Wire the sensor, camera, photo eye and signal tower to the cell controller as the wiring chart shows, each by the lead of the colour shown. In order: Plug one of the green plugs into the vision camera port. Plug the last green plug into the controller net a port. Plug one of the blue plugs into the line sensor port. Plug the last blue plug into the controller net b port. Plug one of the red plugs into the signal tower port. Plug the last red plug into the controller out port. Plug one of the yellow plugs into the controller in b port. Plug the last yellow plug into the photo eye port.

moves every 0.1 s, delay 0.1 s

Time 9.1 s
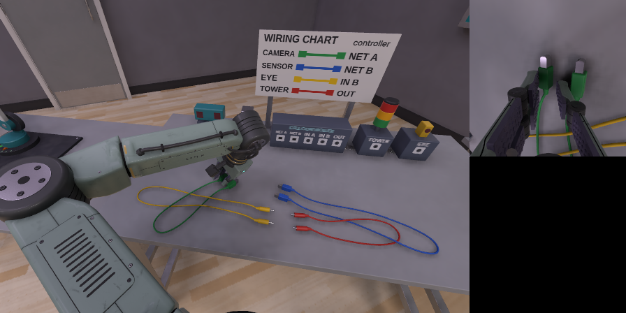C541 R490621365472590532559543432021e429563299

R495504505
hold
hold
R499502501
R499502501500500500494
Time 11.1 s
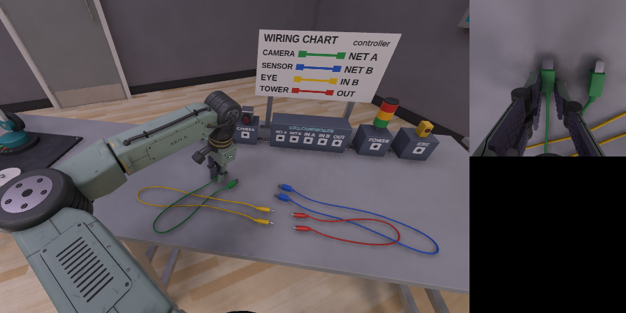C541 R486622368490599511565515425016e427569299

R500501500500500500492
hold
hold
hold
hold
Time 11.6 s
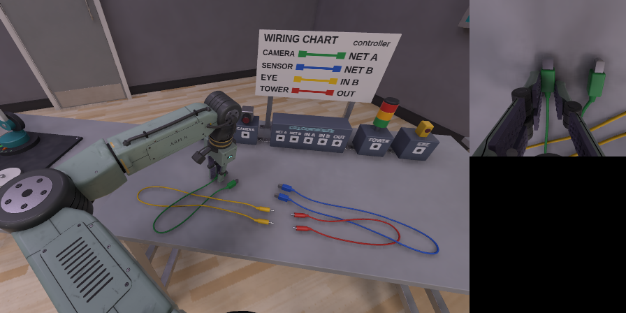C541 R486622368490599511565515426015e427569299

hold
R500489502501498499500
R501477504502495498500
R504465510505489496500e503484500
R508462516507484495500e506482503
R519466522507481494500e513485512
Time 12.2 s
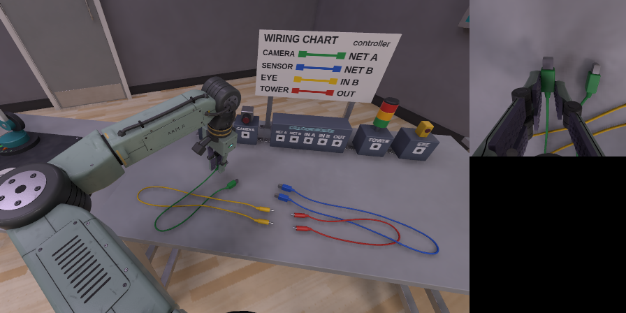C541 R487612371493599515574515434015e428566299

R530477525505480493500e520490521
R534492529501480493500
R533502532498480494500
R526512535493480495500
R518518536490482496500
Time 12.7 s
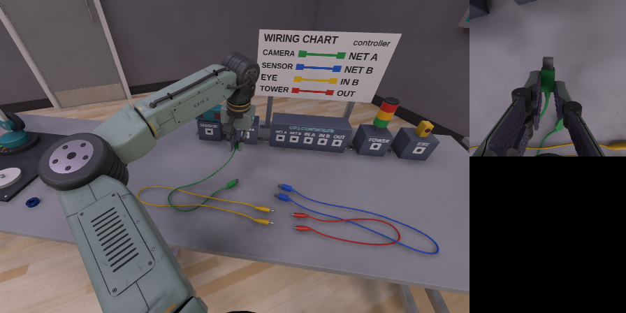C541 R502605386498599515594507466015e440561311

R511519531490485497500
R506516523492489499500e529507520
R502509513496495500500e516500509
R500503505499499500500e505498502
Re499499499
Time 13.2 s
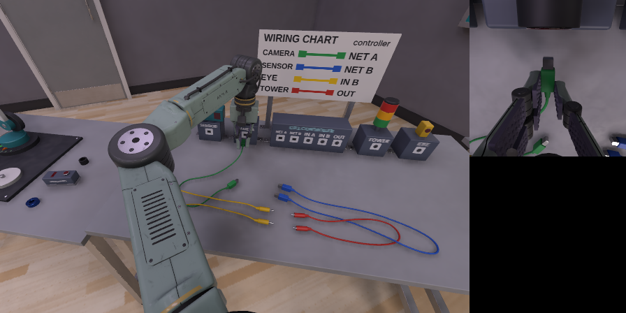C541 R507612398500600500599500484015e457565324

hold
R500500501
R502501510500500501500
R504502519500500502500
R504503518
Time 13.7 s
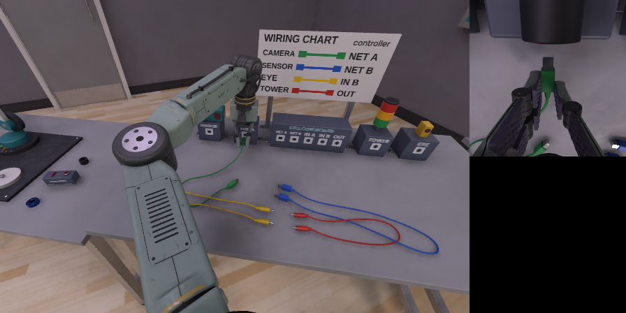C541 R507612401499600500599501484015e459565325

R502502512
R501500510
R502499511
R502500512
R502500511
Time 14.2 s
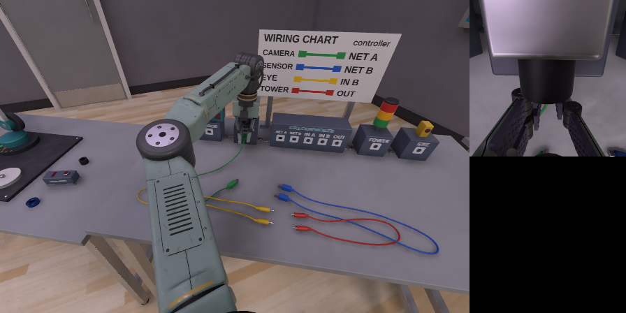C541 R509613407498600499599502484015e467566329

R501500509
R501500505
R500500502
R500500498
R500500497
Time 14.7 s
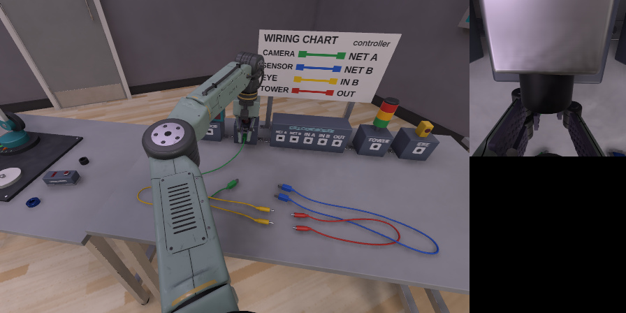C541 R509613408498600499599502485015e469566330

hold
R500499498500500500500
hold
R500499498499500500515
R500499498499500500512
hold
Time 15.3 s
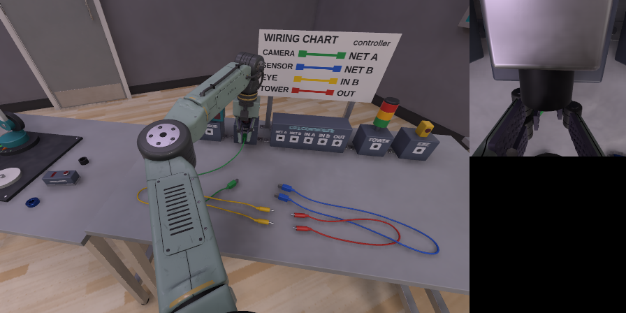C541 R509613408498600500599502485017e467566329

hold
hold
hold
R499490495503501500500
R498480490506503501500e481486489
R497474483511507502500
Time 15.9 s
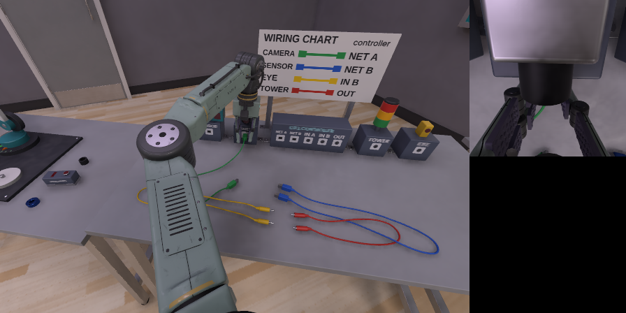C541 R509612407498600502599502484027e466565328

R497478476515511502500
R495485464516514503500
R494492454514515503500e451493462
R494497448510516504500e457494462
R495501447505516506500e468494467
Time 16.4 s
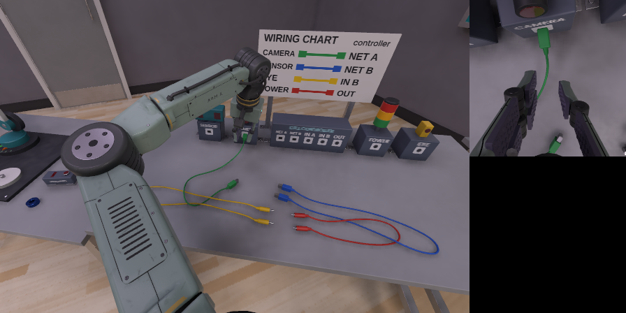C541 R506602391496596528593513466027e444559313

R495505446500516509500
R494507447496515512500
R492511449494514517500e494487487
R490516453494513520500e500483492
R489520468496510518500e503488498
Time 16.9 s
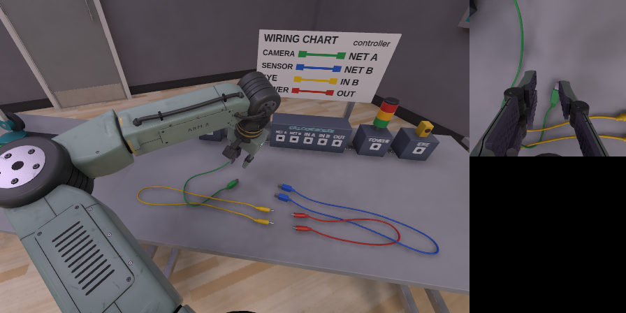C541 R503605363487594532576530442027e432554300

R490520485498507513500e504495502
R494514495498503507500
R498505498499501503500
hold
hold
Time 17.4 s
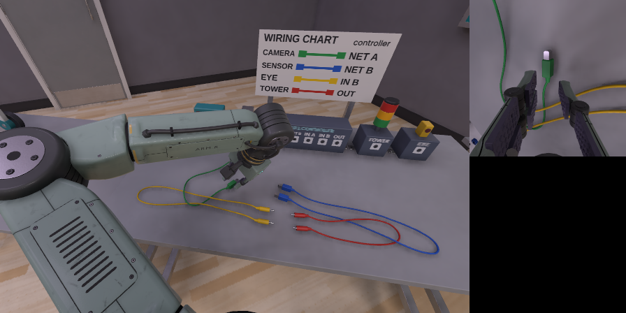C541 R499612354471591531562543434027e433551300

R496515505499500500494
R493527508
R495525506
R498513502
R498504502
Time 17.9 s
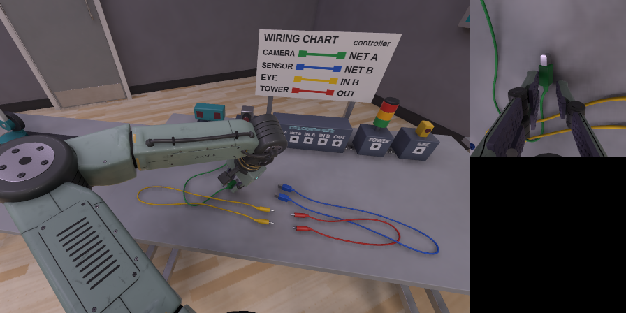C541 R497620356471591530561542433021e433556301

R496502504
R495503505
R495504505e499499498
hold
hold
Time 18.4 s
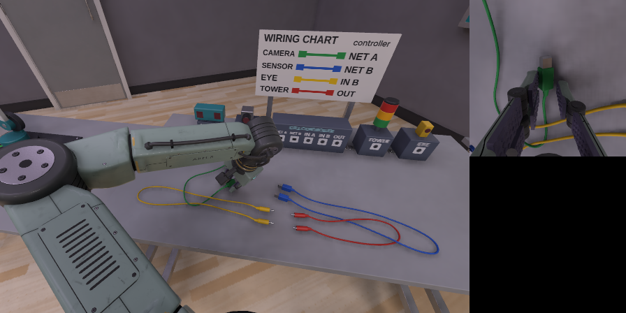C541 R495621358471590531561543434021e432556300

hold
R500502500500499500494
hold
hold
hold
